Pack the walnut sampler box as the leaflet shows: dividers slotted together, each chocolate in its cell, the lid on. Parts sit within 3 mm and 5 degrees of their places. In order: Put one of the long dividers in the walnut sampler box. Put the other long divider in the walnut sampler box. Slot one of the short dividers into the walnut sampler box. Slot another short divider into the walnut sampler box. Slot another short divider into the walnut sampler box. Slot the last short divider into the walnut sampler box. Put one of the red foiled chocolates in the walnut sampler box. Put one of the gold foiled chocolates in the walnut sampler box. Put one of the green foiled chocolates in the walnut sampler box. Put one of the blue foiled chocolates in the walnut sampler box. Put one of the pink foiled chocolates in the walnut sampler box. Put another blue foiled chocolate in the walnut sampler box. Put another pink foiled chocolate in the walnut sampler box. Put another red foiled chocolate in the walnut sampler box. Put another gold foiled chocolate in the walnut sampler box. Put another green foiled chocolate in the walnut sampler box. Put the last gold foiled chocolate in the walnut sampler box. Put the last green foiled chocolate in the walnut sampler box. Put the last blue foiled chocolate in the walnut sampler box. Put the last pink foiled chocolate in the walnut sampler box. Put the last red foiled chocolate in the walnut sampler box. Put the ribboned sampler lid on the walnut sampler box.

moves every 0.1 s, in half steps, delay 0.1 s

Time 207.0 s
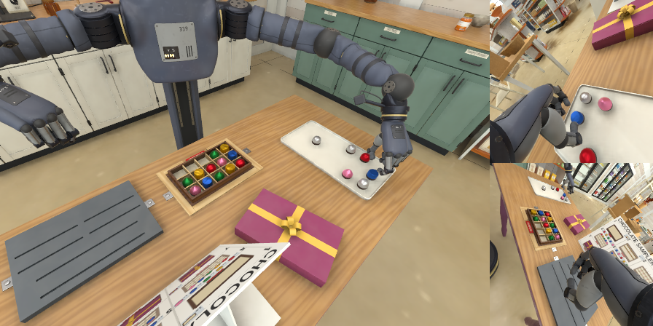C546 R408581344500600500598500481000t517535607i518558608m507543574r490540566l479539560e330559396 L604617369499600501497499600021t517478607i517428608m506457574r490460566l479461559e576565467

hold
hold
L500500500
hold
hold
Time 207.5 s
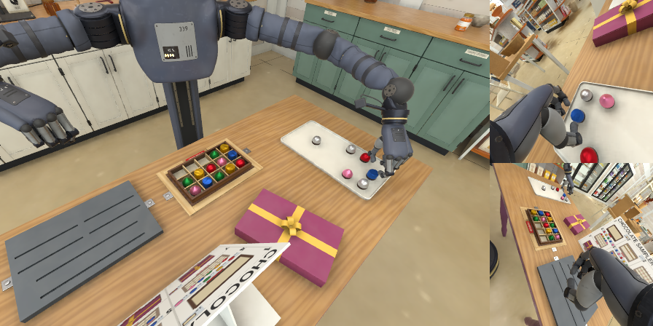C546 R408581344500600500598500481000t517535607i518558608m507543574r490540566l479539560e330559396 L605619369500600500496500600021t517478607i517428608m506457574r490460566l479461559e576566466

hold
L500510498
L500522494t500496500i500505500
L500526494t500495500
L502522498i500506500
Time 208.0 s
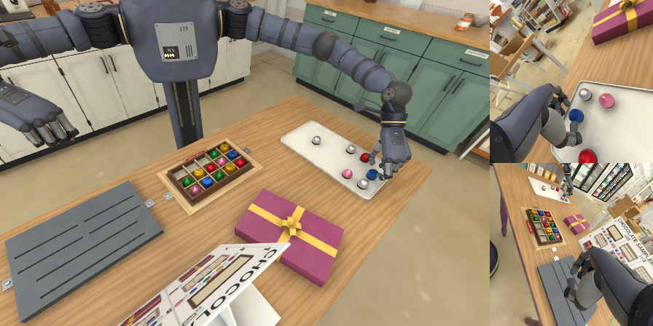C546 R408581344500600500598500481000t517535607i518558608m507543574r490540566l479539560e330559396 L605622368500600500496500600018t517477607i517430608m506457574r490460566l479461559e575567465

L502514500i501506500
Lt500500499i501506500
Lt500502499i500501499
Lt500499499i500502498m500500498r500500499l500500499
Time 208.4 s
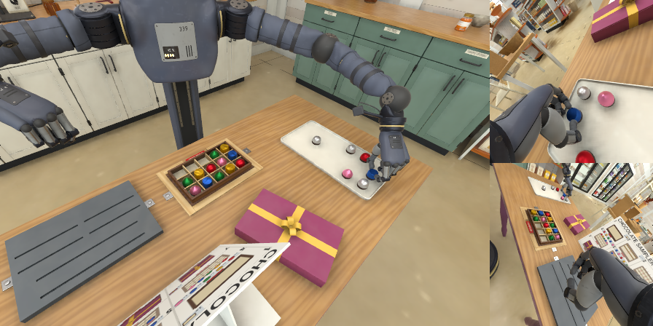C546 R408581344500600500598500481000t517535607i518558608m507543574r490540566l479539560e330559396 L605624368500600500496500600014t517475607i518436609m506457574r490460566l479461559e575569464

Lt500497499m500500497r500500497l500500498
Lt500496499i500503499m500500497l501500497
Lm500500497r500500497
Lt500498499m500500497r500500497l501499498
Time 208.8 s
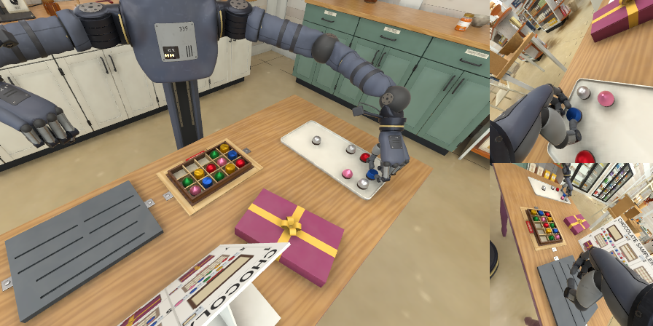C546 R408581344500600500598500481000t517535607i518558608m507543574r490540566l479539560e330559396 L605624368500600500496500600013t517474606i517435608m506456571r490460563l479461557e575569464

L500498500m500500497l500499498
L500484500m500500497r500499498
L498466500
L490452500r500499499l500499499
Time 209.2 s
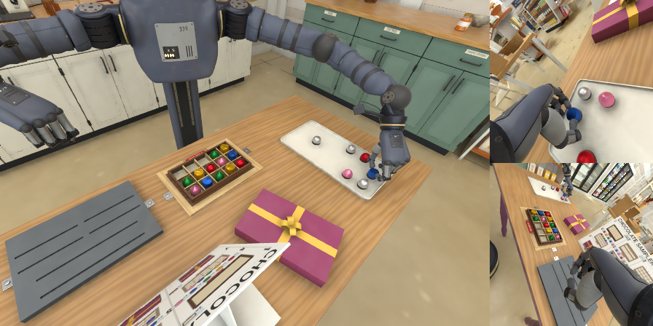C546 R408581344500600500598500481000t517535607i518558608m507543574r490540566l479539560e330559396 L605622368500600500496500600013t517474607i517435608m506456567r490460561l479460555e575568464

L478444502
L452448504
L424456505
L402474507500502500500e510480532
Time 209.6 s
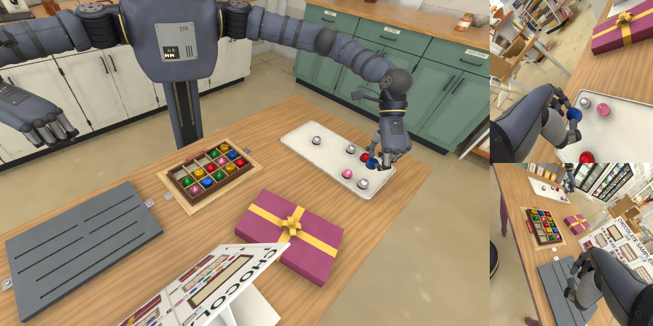C546 R408581344500600500598500481000t517535607i518558608m507543574r490540566l479539560e330559396 L598612369500600500496500600013t517474607i517435608m506456567r490459560l478459554e576564468

L394490509
L390500509500504500500
L390500507
L390502507
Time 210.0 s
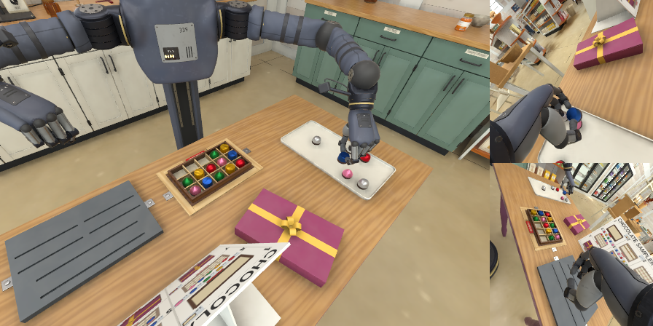C546 R408581344500600500598500481000t517535607i518558608m507543574r490540566l479539560e330560396 L575609370501600500498500600013t517474607i517435608m506456567r490459560l478459554e578562474

L390502507500502502500
L390500507500504502500
L390500507
L390500507502504500500e494498470
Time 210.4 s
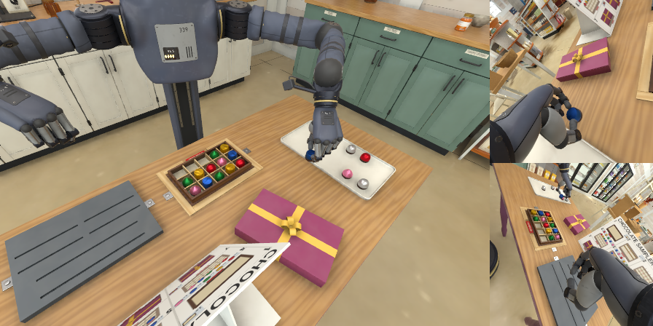C546 R408581344500600500598500481000t517535607i518558608m507543574r490540566l479539560e330560396 L552609372501600499500501600013t517474607i517435608m506456567r490459560l478459554e578562473

L390500509e492496464
L390498507500502500500
L390502509500502502500
L390502507500504502500
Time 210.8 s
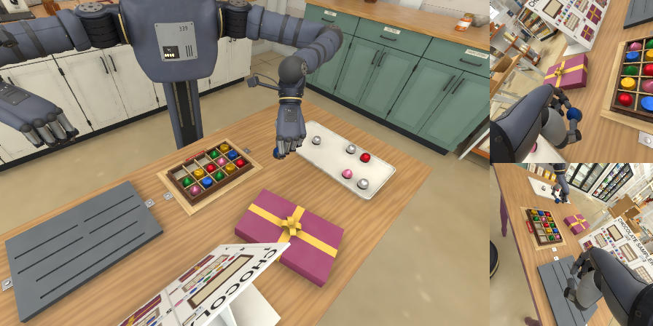C546 R408581344500600500598500481000t517535607i518558608m507543574r490540566l479539560e330559396 L528609373501600500502500600013t517474607i517435608m506456567r490459560l478459554e576562465

L390500507
L390500507500504500500e465504428
L390500509e459502424
L390500509e451504420
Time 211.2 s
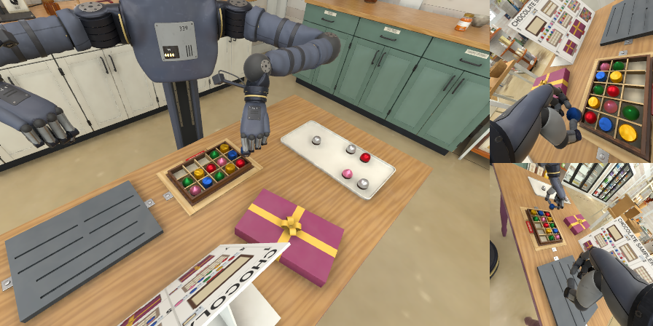C546 R408580344500600500598500481000t517535607i518558608m507543574r490540566l479539560e330559396 L505610375500600500504500600013t517474607i517435608m506456567r490459560l478459554e570565452

L392502507500502500500e445506420
L396512507500504500500
L406524507
L434530505500502500500
